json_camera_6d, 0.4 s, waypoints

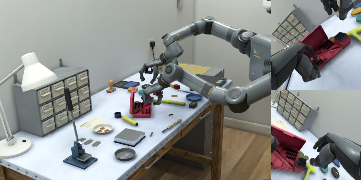R 67 -56 1924, -21 92 34, -93 -29 22, 34, tips 17 22 123, 26 72 124, 6 72 125, -13 40 67. L 82 78 1811, -1 93 36, 98 7 -16, 7, tips 17 -29 107, 25 -63 108, 6 -44 75, -13 -40 66. Camera 760, -4 -94 -35
{"right": {"position": [0.067, -0.056, 1.924], "rotation": [-0.300, 0.266, -0.916, -0.930, -0.294, 0.220], "gripper": 0.034, "thumb": [0.017, 0.022, 0.123], "index": [0.026, 0.072, 0.124], "middle": [0.006, 0.072, 0.125], "ring": [-0.013, 0.040, 0.067]}, "left": {"position": [0.082, 0.078, 1.811], "rotation": [0.176, -0.356, 0.918, 0.984, 0.074, -0.160], "gripper": 0.007, "thumb": [0.017, -0.029, 0.107], "index": [0.025, -0.063, 0.108], "middle": [0.006, -0.044, 0.075], "ring": [-0.013, -0.040, 0.066]}}

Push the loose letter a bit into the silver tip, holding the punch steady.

{"right": {"position": [0.067, -0.056, 1.924], "rotation": [-0.300, 0.266, -0.916, -0.930, -0.294, 0.219], "gripper": 0.034, "thumb": [0.017, 0.022, 0.123], "index": [0.026, 0.072, 0.124], "middle": [0.006, 0.072, 0.125], "ring": [-0.013, 0.040, 0.067]}, "left": {"position": [0.151, 0.085, 1.802], "rotation": [0.565, -0.385, 0.729, 0.817, 0.141, -0.559], "gripper": 0.007, "thumb": [0.017, -0.029, 0.107], "index": [0.025, -0.063, 0.108], "middle": [0.006, -0.044, 0.075], "ring": [-0.013, -0.040, 0.067]}}
